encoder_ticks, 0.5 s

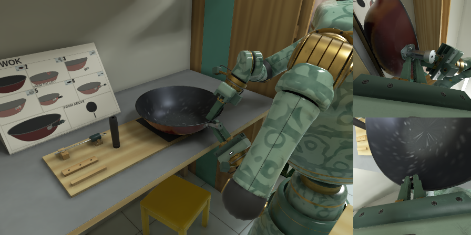R joints 58 1 -77 116 66 -114 -48, 363 134 99, 36 42 -84, 9 -91 -42, 9. L joints 21 40 -87 102 31 106 -22, 344 137 75, 81 -21 55, -59 -25 77, 8. Torso joints 287. Base. Camera 24 830 537, 49 -71 -50, -82 -57 1
2707,2060,1177,3367,2804,747,1503,9,2285,2506,1055,3214,2403,3251,1798,8,287,0,0,2048

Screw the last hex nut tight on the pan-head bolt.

2707,2060,1177,3366,2805,747,1502,6,2343,2509,979,3220,2402,3315,2105,23,287,0,0,2048
